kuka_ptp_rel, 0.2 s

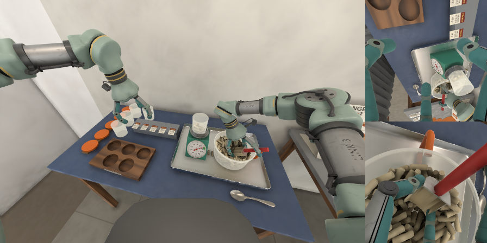R joints 99 27 -123 85 -127 122 41, 489 -311 871, -27 -54 -80, -88 48 -3, 88, tips 0 -11 147, 67 41 145, -54 41 145. L joints 120 40 -107 99 -96 95 33, 514 184 1069, 11 -15 -98, 99 13 9, 96, tips 0 56 147, 48 -28 147, -49 -28 147. Torso joints 324. Base. Head 0 40. Camera 111 0 1368, 76 0 -65, 0 -100 0

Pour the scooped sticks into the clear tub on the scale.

R: PTP_REL {A1 -0.52, A2 -1.49, A3 0.48, A4 -2.34, A5 0.60, A6 -0.17, A7 -0.79}
R: GRIP(73.7)
L: GRIP(96.5)
